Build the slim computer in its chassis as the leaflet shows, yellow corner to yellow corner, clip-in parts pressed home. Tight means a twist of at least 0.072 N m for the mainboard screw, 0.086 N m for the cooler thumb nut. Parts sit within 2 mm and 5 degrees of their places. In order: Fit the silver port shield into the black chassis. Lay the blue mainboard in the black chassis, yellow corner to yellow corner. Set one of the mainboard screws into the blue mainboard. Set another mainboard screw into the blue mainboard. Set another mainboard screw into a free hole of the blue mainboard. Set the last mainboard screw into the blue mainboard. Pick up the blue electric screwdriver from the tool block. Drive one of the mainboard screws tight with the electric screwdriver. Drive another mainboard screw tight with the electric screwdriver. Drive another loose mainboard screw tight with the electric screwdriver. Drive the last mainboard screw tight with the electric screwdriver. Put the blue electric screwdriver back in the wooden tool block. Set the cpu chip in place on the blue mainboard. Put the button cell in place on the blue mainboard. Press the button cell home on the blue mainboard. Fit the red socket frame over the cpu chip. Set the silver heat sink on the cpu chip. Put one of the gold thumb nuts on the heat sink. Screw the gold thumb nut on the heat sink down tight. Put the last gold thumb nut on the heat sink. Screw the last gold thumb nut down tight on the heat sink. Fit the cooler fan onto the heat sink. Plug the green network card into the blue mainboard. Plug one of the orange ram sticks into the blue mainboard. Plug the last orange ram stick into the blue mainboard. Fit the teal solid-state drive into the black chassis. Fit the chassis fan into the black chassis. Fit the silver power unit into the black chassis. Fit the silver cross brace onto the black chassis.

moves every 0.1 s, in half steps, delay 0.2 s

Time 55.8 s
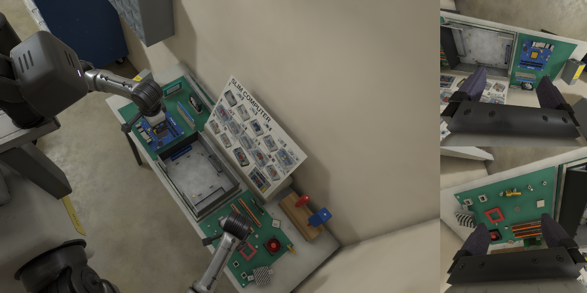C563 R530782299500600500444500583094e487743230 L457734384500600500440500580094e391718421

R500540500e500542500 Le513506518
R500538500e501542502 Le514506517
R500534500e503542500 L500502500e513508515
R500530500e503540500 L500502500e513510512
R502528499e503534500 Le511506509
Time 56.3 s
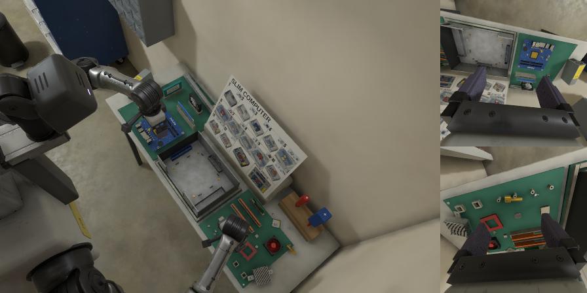C563 R530792299500600500444500583094e487755230 L457734384500600500440500580094e395720426

R500528500e500528500 Le508504509
R500524500e500522500 Le507502508
R500522500e500520500 Le505502506
R500518500e500518500 L500502500e504502505
R500514500e500514500 Le504502505
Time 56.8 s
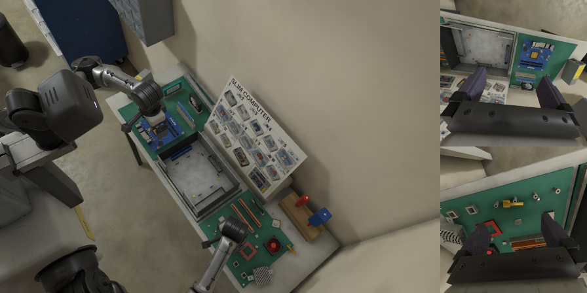C563 R530799299500600500444500583094e487763230 L457734385500600500440500580094e397721429

R500512500e500510500
R500508500e500506500
hold
hold
R523492514500506497460 L506516519500514500460e482480513
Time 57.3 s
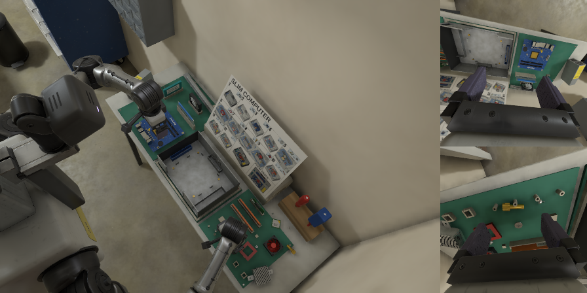C563 R530802299500600500444500583094e487766230 L457735385500600500440500580094e398722430

R549482529502512496460 L511536540500530500460e464464523
R578472547502518493460 L517552565500544500460e457450527
R591466553503522492500 L522562577500554500500e456462522
R600460557504524489460 L524568585500558500500e465486512
R602460557504526489460 L522572587502562499464e476504503
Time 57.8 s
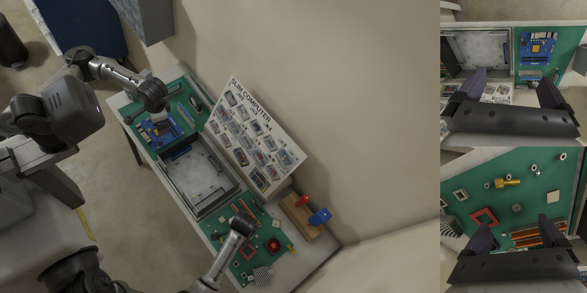C563 R541798306504600501453501588080e492765237 L460743394499600500461500592091e393716433

R601460558505526490460 L522572587502562499500
R597462556505524490460 L524572585499562498500
R580468547505520490464 L524572585500562500500
R557478532505514493500 L523570584502562499500
R532490515 L523572584502562499500
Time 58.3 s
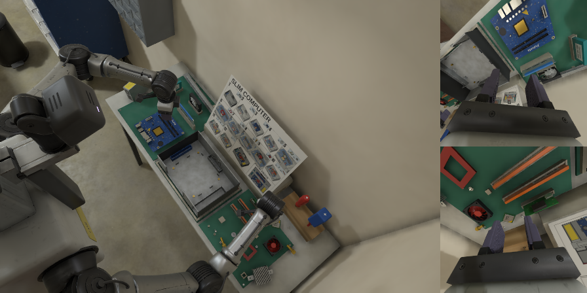C563 R567788320512599503473501596035e505754258 L466761416500600499515501599050e386715435

L523574584500562500500
R500500500 L524572582500560500500
L523568578500558500500
L520554562502548499500
L515540545502534499500
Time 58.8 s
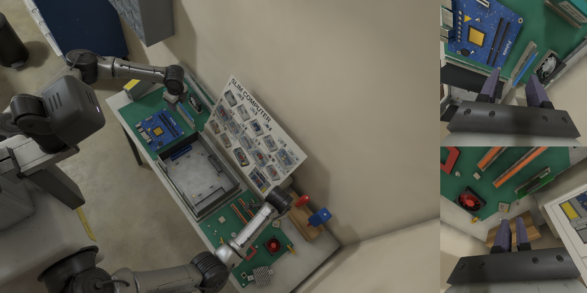C563 R572786323514599504478500597012e508749265 L472780439500600500565501576050e391719433

L507522523500518500500
hold
hold
L500500500502500499500
hold
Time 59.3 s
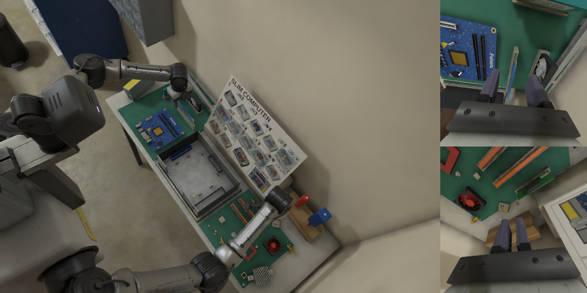C563 R572786323514599504478500597012e508749265 L474787447500600500579500561050e397722430

hold
hold
L512508484500500500468
L523518472
L531524462
L528524465
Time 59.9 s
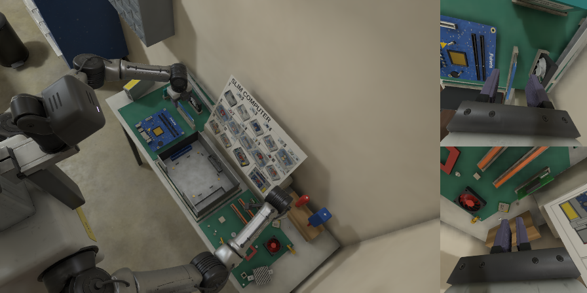C563 R572786323514599504478500597012e508749265 L474787447500600500579500561050e397722430

L519524476500502500500
L511524488
L505524496
L502522499
L500516500
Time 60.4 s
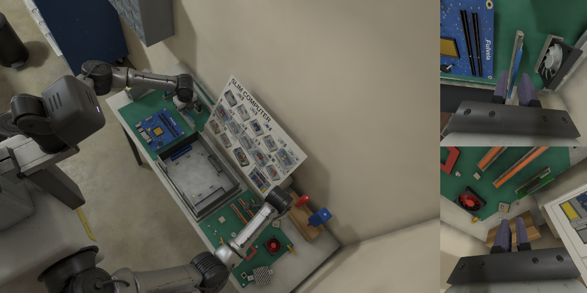C563 R572786323514599504478500597012e508749265 L481794439500600500580500560018e403726426

L500506500
hold
hold
L498500501500500500482
hold
L500500500
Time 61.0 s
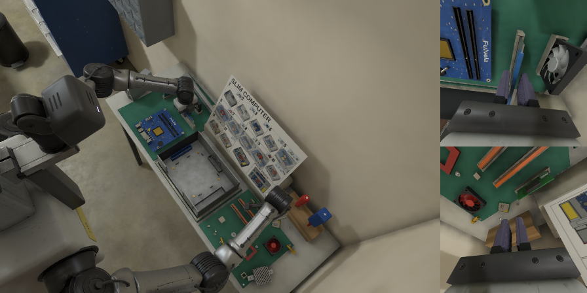C563 R572786323514599504478500597012e508749265 L481797439500600500580500560018e404727425

hold
hold
hold
L500486500
L500462500
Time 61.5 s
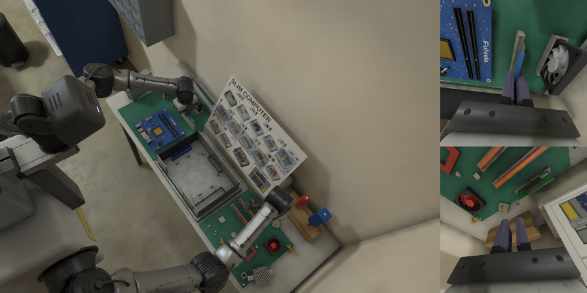C563 R572786323514599504478500597012e508749265 L481797439500600500580500560005e403727425

L501432502
L501406502
L499392490
L498394473
L497416444
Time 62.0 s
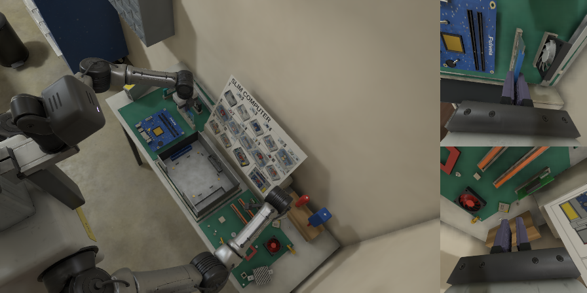C563 R572786323514599504477500597012e508749264 L481784439500600500580500560005e401722428

L495446415e494480508
L493474395
L491490389
L490500384
L492502385
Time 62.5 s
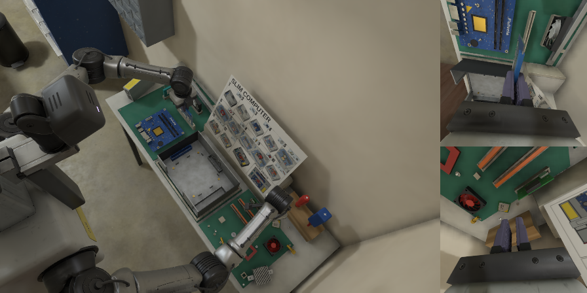C563 R572786323514599504478500597012e508749265 L480766425500600501580499560005e399716432

L492502385
L491500386
L491500386
L492500387
L492504390498498501500
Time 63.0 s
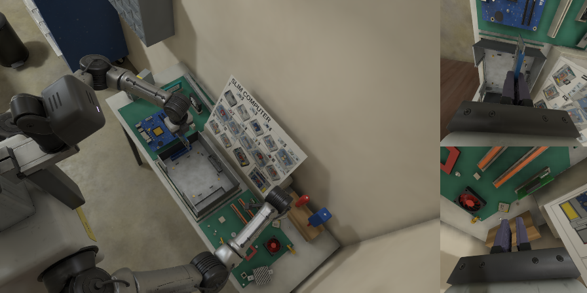C563 R572786323514599504478500597012e508749265 L477765393500600501580499560005e404721428

L493506400e545520469
L495518427e533518474
L497534463
L499534490
L500518500
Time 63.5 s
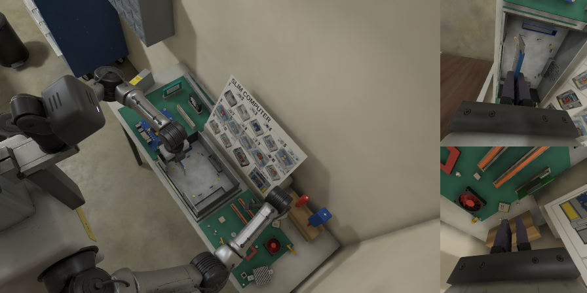C563 R572786323514599504478500597012e508749265 L476767366500600500579500561005e415727421

L501504502
hold
hold
hold
hold
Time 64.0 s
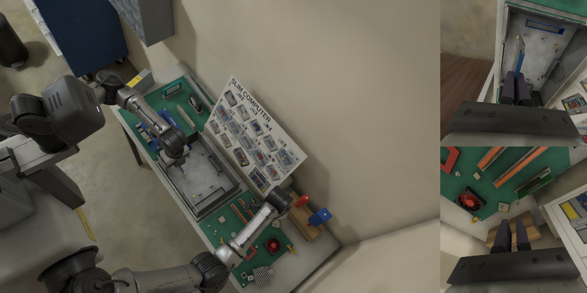C563 R572786323514599504478500597012e508749265 L476771365500600500579500561005e415729419

hold
L494498478503502500500
L489498457505502503500
L491504453505500503500
L494510466504500505500
L496512483
L498510494
